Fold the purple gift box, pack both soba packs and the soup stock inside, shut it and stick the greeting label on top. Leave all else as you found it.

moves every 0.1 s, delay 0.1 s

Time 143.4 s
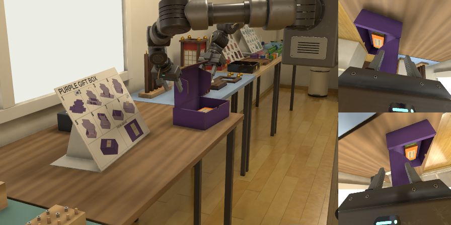C516 R541601730464579450581500442056e623520777 L506601674529579554412500547056e506521581

R514511494505498496494 L497483495494500504500
R528523489511496493488 L495465491487501508503
R537531484514494491500 L496450493483502511500
R534532485514494491500 L501451497481502511507e510440534
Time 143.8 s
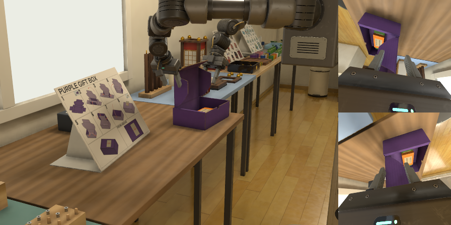C516 R547606728470585456583500444045e622520776 L504593671524585546412499547057e506514582

R521533485509496493500 L507451508481502511500
R506532486 L512455518481502511500
R498525490 L519465530483502510500
R496516494 L524476539484502509500
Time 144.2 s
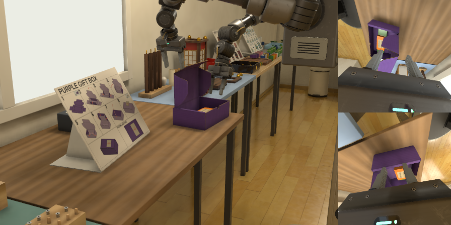C516 R554619722478591464585500448044e617523773 L507575675513596524413499550063e511493597

R498509497 L528488545487501508500
R499507497e495502497 L530497548489501507503
R499505498 L530508547490501506500
L529518542491501505500
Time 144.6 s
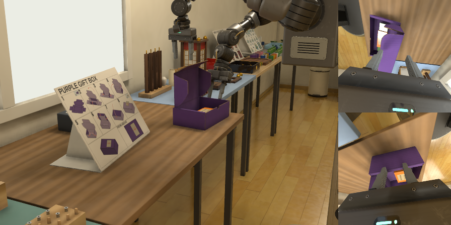C516 R553622721478591464585500448043e615526772 L517571692504600507414500551063e523486624

L522535527
L513547512e508527521
L505542501e498523508
L503527498501500501489e496514501
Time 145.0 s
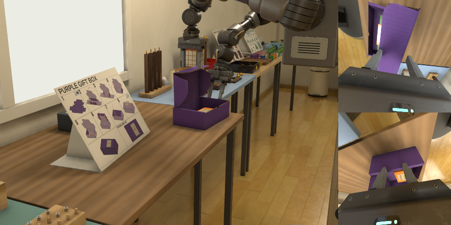C516 R553622721478590464585500448043e615526772 L525585702500600500414500552066e534494643

L511518493501500502500
L521517487502500504487
L526519484503500504500
L524522484504500504500
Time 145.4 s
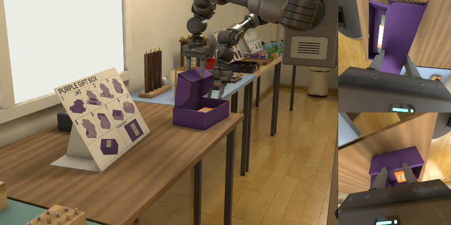C516 R553622721478590464585500448043e615526772 L531592699497600501415496552053e532498641

L521525486503500505500
L519527487503500506500
L517529489504500506500
L514530490504500506505
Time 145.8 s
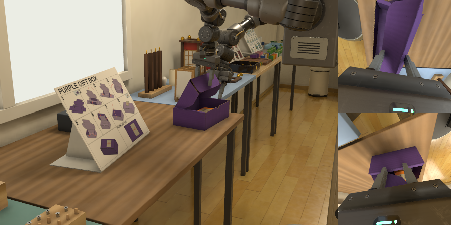C516 R553622721478591464585500448043e615526772 L539600694489599506415488552054e528502639

L509530492503500505500e502518506
L506528495503500504508e503515506
L503524497502500503500e502513504
L502519498500500501503e502514504
